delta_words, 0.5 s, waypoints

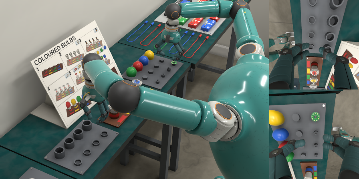R 181 1074 1811, -2 100 -1, 89 1 -46, 42, tips 0 -31 130, 12 29 131, -12 29 131. L -127 1035 1302, 1 100 -1, -88 1 47, 26, tips 0 22 146, 12 -21 147, -12 -21 146. Base. Camera 1143, 1 57 82, 100 -2 0

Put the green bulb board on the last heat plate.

R right 32 down 38 away 47 tipaway 0 open 1t500500500i500500500m500500500 L right 0 open 1t500500500i500499500m500500500 B500500500
